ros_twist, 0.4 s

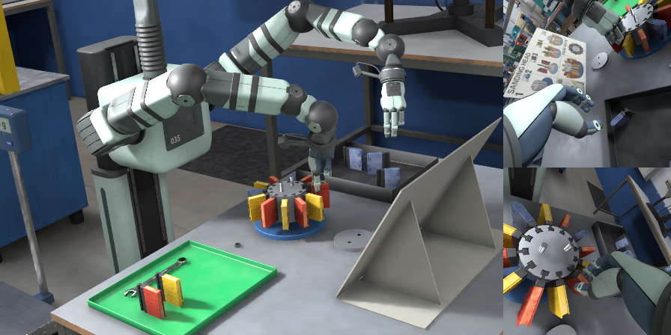R 520 19 97, 6 -17 -98, -53 83 -18, 7, tips 13 30 105, 18 50 104, 3 49 102, -8 34 56. L 582 255 167, -6 8 -99, -55 83 10, 25, tips 13 -21 104, 20 -59 105, 5 -58 105, -8 -34 55. Base. Camera 1416 -1276 784, -60 71 -37, 79 61 -9

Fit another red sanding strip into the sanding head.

right_twist: {linear: {x: 0.001, y: 0.000, z: -0.028}, angular: {x: 0.00, y: 0.00, z: 0.00}}
right_gripper: {position: 0.000}
right_thumb: {thumb_x: 0.000, thumb_y: 0.000, thumb_z: 0.000}
right_index: {index_x: 0.000, index_y: 0.000, index_z: 0.000}
right_middle: {middle_x: 0.000, middle_y: 0.000, middle_z: 0.000}
right_ring: {ring_x: 0.000, ring_y: 0.000, ring_z: 0.000}
left_twist: {linear: {x: 0.000, y: 0.000, z: 0.000}, angular: {x: 0.00, y: 0.00, z: 0.00}}
left_gripper: {position: 0.026}
left_thumb: {thumb_x: 0.000, thumb_y: 0.000, thumb_z: 0.000}
left_index: {index_x: 0.000, index_y: 0.000, index_z: 0.000}
left_middle: {middle_x: 0.000, middle_y: 0.000, middle_z: 0.000}
left_ring: {ring_x: 0.000, ring_y: 0.000, ring_z: 0.000}
cmd_vel: {linear: {x: 0.000, y: 0.000}, angular: {z: 0.000}}
